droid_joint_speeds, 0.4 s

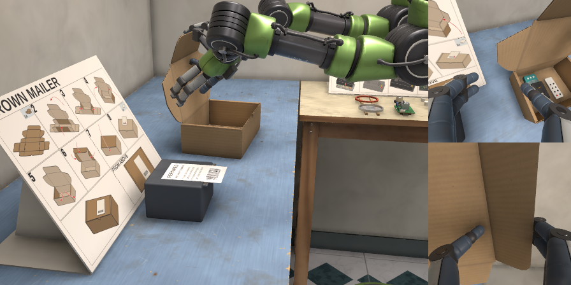R joints -28 9 94 -21 -65 31, 683 -21 1044, 99 -1 -11, 11 0 99, 60, tips 0 -34 145, 12 43 147, -12 43 146. L joints 14 8 96 57 -95 48, 615 196 984, 64 -27 -72, -38 -93 1, 70, tips 0 44 146, 12 -43 147, -12 -43 147. Torso joints 722. Base. Camera 280 1172 1252, 26 -90 -35, -96 -28 -1

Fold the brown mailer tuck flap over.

[-0.12, -0.22, -0.15, -0.58, 0.58, 0.59, 0.44, 0.000, -0.027, 0.001, 0.000, 0.011, 0.000, 0.000, 0.013, 0.000, 0.00, 0.00, 0.00, 0.00, 0.00, 0.00, 0.44, 0.000, 0.000, 0.000, 0.000, 0.000, 0.000, 0.000, 0.000, 0.000, 0.000, 0.000, 0.000, 0.000]
